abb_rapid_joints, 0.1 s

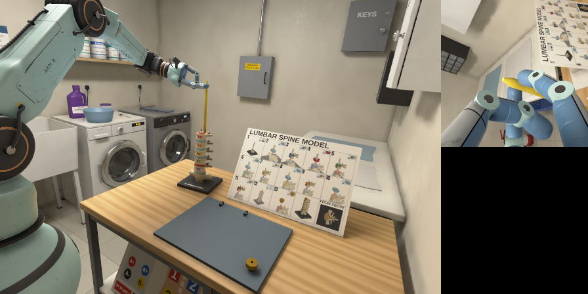R joints -11 34 74 -79 79 -73, 649 -125 1273, 28 -93 -26, -14 23 -96, 19, tips 0 28 100, 11 6 149, -10 6 148. Torso joints 317. Base. Camera -220 -548 1314, 89 35 -30, 38 -92 6
MoveAbsJ [-10.6,34.2,73.7,-79.0,79.3,-73.2], vmax, fine, tool0;
g_MoveTo 18.6;
Set_thumb [0.0,27.7,100.3];
Set_index [11.1,6.4,149.4];
Set_middle [-9.7,5.8,148.4];
Set_torso [316.9];
Set_base [0.0,0.0,0.0];

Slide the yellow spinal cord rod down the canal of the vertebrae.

MoveAbsJ [-10.6,34.5,74.2,-79.1,79.1,-72.5], vmax, fine, tool0;
g_MoveTo 16.1;
Set_thumb [0.0,27.6,100.3];
Set_index [-9.0,5.2,139.8];
Set_middle [9.6,3.2,138.9];
Set_base [0.0,-0.1,0.0];
